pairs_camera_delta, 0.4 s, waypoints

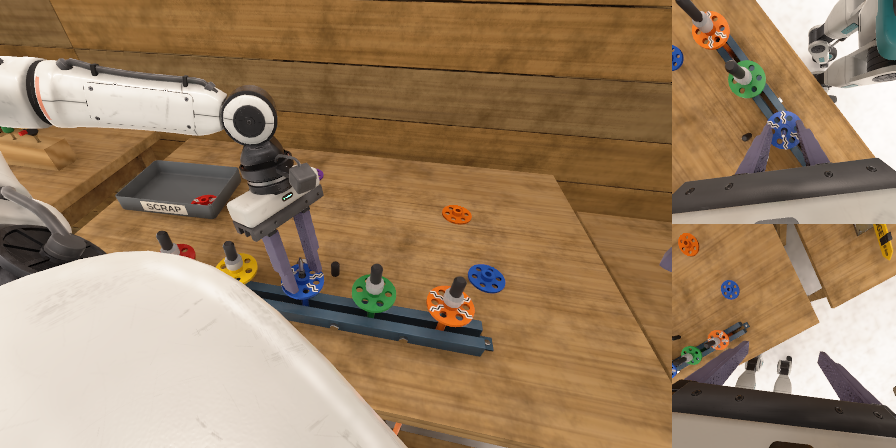R 373 65 258, 0 74 67, 66 50 -56, 128. L -55 82 511, 18 82 54, -65 51 -57, 44. Base. Head 49 42. Camera 514, 0 -74 -67

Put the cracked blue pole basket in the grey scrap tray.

L: position x=+0 y=-1 z=-1 rotation rx=+0.0 ry=+0.3 rz=+0.2 grip=-40 | base forward=+0 left=+0 turn_left=+0.0
